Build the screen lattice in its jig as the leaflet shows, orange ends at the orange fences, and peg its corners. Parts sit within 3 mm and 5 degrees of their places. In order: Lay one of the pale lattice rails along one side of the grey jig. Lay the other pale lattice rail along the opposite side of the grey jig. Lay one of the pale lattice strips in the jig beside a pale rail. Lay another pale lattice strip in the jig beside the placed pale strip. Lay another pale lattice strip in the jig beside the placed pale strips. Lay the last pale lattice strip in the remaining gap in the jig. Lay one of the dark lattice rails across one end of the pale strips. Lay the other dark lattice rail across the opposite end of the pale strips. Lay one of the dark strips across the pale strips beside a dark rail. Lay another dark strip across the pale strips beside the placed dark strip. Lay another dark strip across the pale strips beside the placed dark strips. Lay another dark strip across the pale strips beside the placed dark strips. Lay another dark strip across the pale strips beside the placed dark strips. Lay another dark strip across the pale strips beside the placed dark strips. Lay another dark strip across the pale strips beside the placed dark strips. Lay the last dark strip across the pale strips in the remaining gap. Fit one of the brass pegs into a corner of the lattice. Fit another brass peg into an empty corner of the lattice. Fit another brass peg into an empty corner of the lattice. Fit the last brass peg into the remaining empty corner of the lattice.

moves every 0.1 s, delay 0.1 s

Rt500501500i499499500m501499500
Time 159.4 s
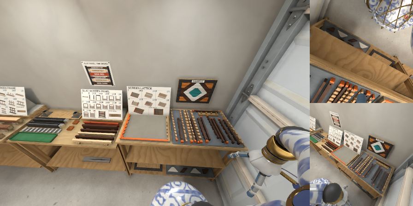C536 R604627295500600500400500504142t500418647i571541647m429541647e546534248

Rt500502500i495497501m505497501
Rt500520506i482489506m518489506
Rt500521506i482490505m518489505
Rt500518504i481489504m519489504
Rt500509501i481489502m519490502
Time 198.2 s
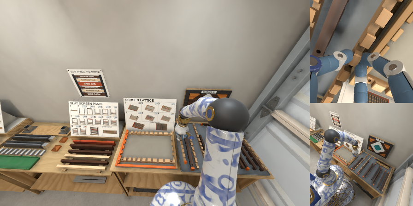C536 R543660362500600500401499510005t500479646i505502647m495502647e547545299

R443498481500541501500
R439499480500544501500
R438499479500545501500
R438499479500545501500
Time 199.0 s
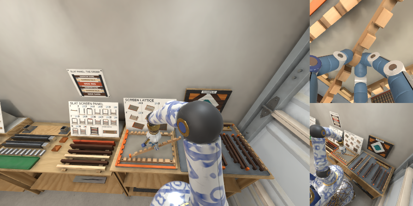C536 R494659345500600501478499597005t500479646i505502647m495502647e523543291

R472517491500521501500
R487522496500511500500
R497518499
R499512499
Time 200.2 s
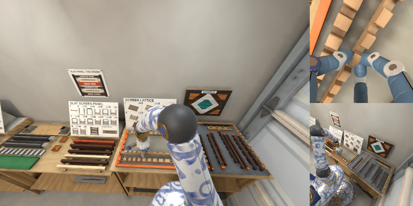C536 R484669342500600502505498600005t500479646i505502647m495502647e516546295

R500503499
R500504500
R501505501
R501505500
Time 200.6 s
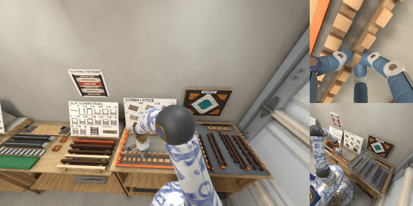C536 R484670342502600505505495600005t500479646i505502647m495502647e514547294

R501504500
hold
R501502500
R500502498
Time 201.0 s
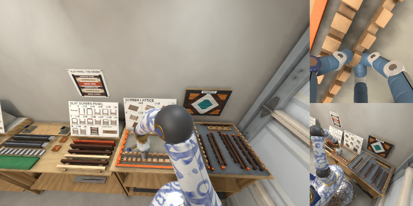C536 R484672342502600505505495600005t500479646i505502647m495502647e514547295

R499501498
R498501500
R499501501
R500502502
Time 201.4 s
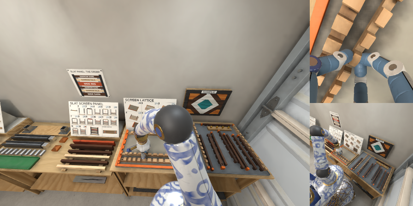C536 R484673341502600505505495600005t500479646i505502647m495502647e513548295

R500503501
R500504500
R500503500
hold
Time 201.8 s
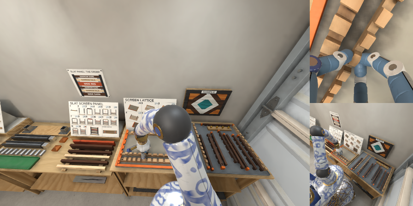C536 R484674342502600505505495600005t500479646i505502647m495502647e513548296

hold
hold
Rt500493500i502503500m498503500
Rt500492500
Rt500493499
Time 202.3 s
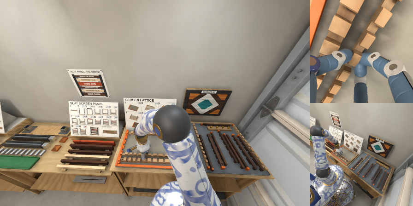C536 R484674342502600505505495600011t500474646i507503647m493503647e513549296

Ri500501499m500501499
Rt500499500
Rt500503501
Rt500506502
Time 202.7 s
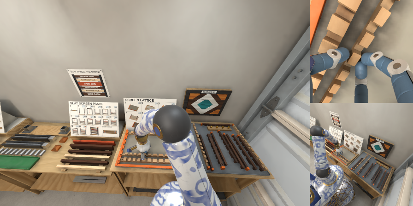C536 R484674342502600505505495600013t500473645i508504647m493504647e513549296

hold
Rt500501501
Rt500498499
Rt500496498
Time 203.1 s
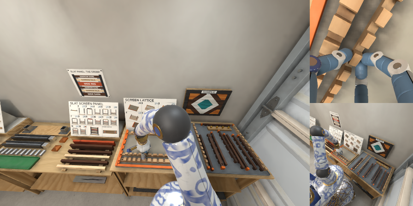C536 R484674342502600505505495600011t500477647i508504647m493504647e513549296

hold
Rt500499500
R501495500t500500501
R501490501
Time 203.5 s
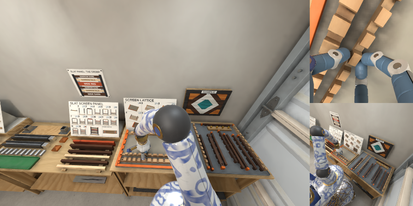C536 R484674342502600505505495600013t500474645i508504647m493504647e513549296

R501484500t500500501
R502481501500501500500
R512486504500506500500
R526494508500513500500
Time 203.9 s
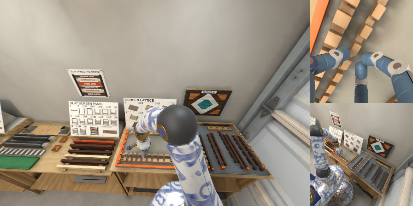C536 R486667343502600505508495600013t500474647i508504647m493504647e516545293

R544499514499522500500
R558499519499529501500
R566499521499532501500
R569500521499533501500e516501510
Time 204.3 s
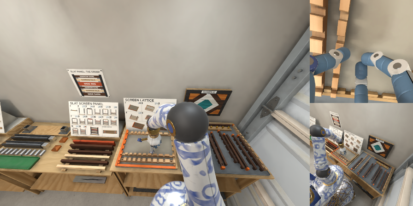C536 R508667350502600503545497589013t500474647i508504647m493504647e523544295

R568500520499533501500
R568500521499534500500
R569500521499534500500
R569500521500534500500
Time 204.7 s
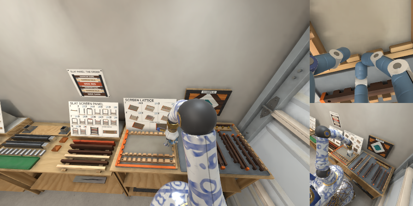C536 R537667359501600500582499557013t500474647i508504647m493504647e531547301

R569500520500533501500
R567502520501532501500
R561508519501530500500
R554514516501527500500
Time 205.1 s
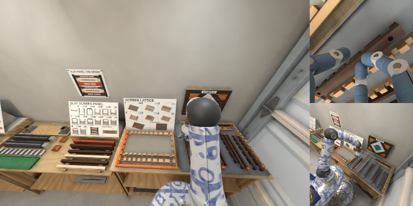C536 R562668366499600499598501519013t500474647i508504647m493504647e538551308

R536514511500518500500
R519509506501509499500
R507504502501503499500
hold
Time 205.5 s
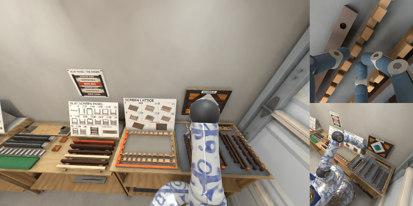C536 R575673370499600500600501495013t500474647i508504647m493504647e544558316

hold
hold
hold
hold
R499503501
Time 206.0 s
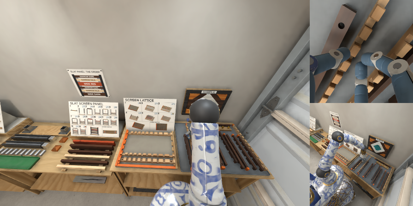C536 R575673370499600500600501495013t500474647i508504647m493504647e544558316

R499506501
R499509501
R500510500
R500510500
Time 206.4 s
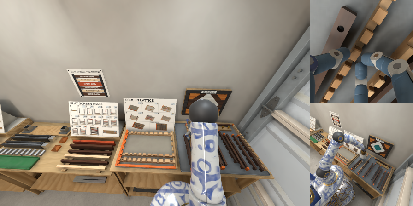C536 R575676371499600500600501495013t500474647i508504647m493504647e544559318

R500508500
hold
Rt500499500
hold
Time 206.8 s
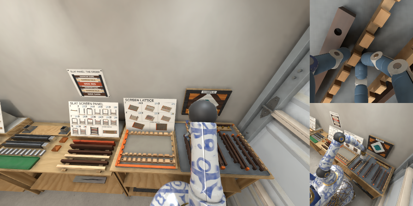C536 R575678371499600500600501495013t500474647i508504647m493504647e544561319

hold
Rt500505500i496498500m504498500
hold
Rt500505500
Rt500501499i497499498m503499498
Rt500506497i489494493m510494493
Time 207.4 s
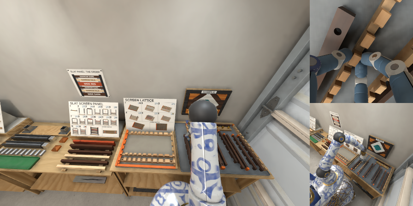C536 R575678371499600500600501495009t500477647i507503648m494503648e544560319

R500499500t500513495i482490488m517490488
R500495500t500516493i478488484m521488484
R500488499
R499473499t500515493m521489485
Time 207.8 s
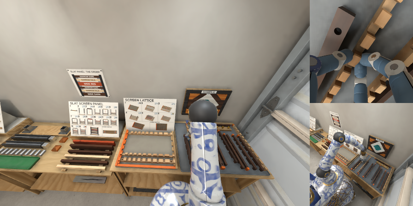C536 R575677371499600500600501495006t500479646i505502647m494502646e544559318

R497461496
R487460487
R476468477
R460481469500498500500
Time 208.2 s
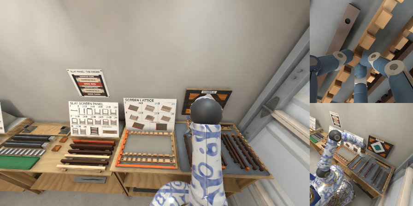C536 R571662367499600500600501496005t500479646i505502647m495502646e540550307

R447493464499494500500
R438499467499483500500
R433500474499471500500
R430500484499462500500
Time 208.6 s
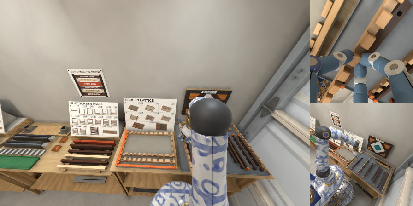C536 R549659353500600501599500513005t500479646i505502647m495502646e533542293

R427500492499456500500
R426501498499454499500
R427500503499454499500
R427500504500454500500
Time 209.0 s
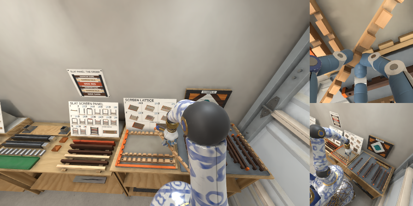C536 R523659350501600500578499562005t500479646i505502647m495502646e528541290

R429501503500455501500
R436504499500460500500
R446509497501466500500
R466517497501478501500
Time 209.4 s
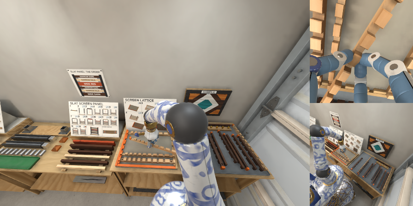C536 R491660351502600501520498598005t500479646i505502647m495502646e517546294

R484524498500489501500
R495521499
R499513500
R501505500
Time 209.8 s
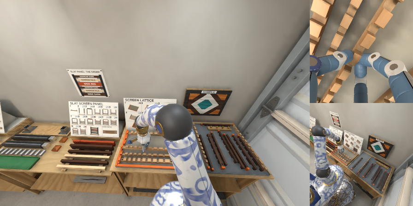C536 R484668350501600501504499600005t500479646i505502646m495502646e514550299

hold
hold
hold
R500501499500500499500
R500502499500500497500
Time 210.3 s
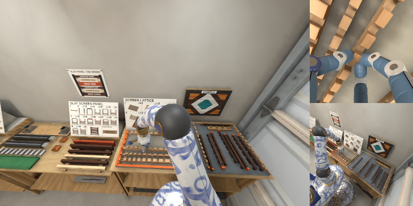C536 R484669350501600502504498600005t500479646i505502646m495502646e514550299

R500502500500499496500
R500503500
R500505500500500499500
R500505500
